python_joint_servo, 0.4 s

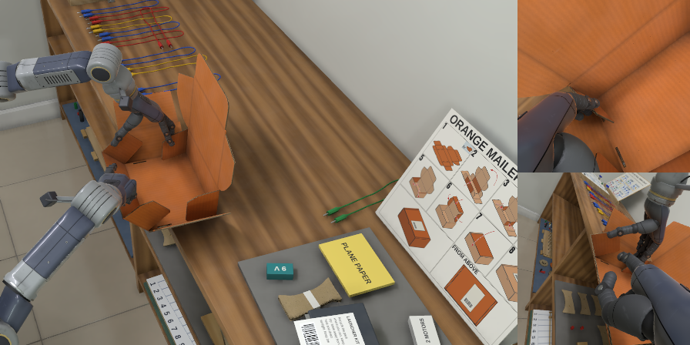R joints 40 25 -59 101 54 -70 -37, 458 -18 863, 12 23 -97, 42 87 26, 0, tips 38 84 86, 27 143 97, 5 40 64, -10 37 58, -22 37 55. L joints 31 57 -61 79 37 -86 30, 578 166 876, -22 0 -98, -98 3 22, 96, tips 15 22 119, 22 -117 119, 3 -116 122, -12 -114 118, -28 -112 97. Torso joints 556. Base. Camera 272 -1129 1925, 33 68 -65, 92 -40 4
right.servo_j([0.690, 0.438, -1.031, 1.767, 0.940, -1.226, -0.645])
right.gripper.move(0.000)
right.move_thumb(0.038, 0.084, 0.086)
right.move_index(0.027, 0.143, 0.097)
right.move_middle(0.005, 0.040, 0.064)
right.move_ring(-0.010, 0.037, 0.058)
right.move_little(-0.022, 0.037, 0.055)
left.servo_j([0.538, 0.988, -1.063, 1.380, 0.650, -1.497, 0.524])
left.gripper.move(0.096)
left.move_thumb(0.015, 0.022, 0.119)
left.move_index(0.022, -0.117, 0.119)
left.move_middle(0.003, -0.116, 0.122)
left.move_ring(-0.012, -0.114, 0.118)
left.move_little(-0.028, -0.112, 0.097)
torso.move(0.556)
base.move(0.000, 0.000, 0.000)

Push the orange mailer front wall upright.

right.servo_j([1.041, -0.083, -1.202, 1.813, 0.771, -1.082, -0.984])
right.move_ring(-0.009, 0.037, 0.059)
left.servo_j([0.533, 0.989, -1.064, 1.368, 0.654, -1.495, 0.517])
left.move_thumb(0.014, 0.022, 0.119)
left.move_index(0.019, -0.121, 0.116)
left.move_middle(0.006, -0.117, 0.121)
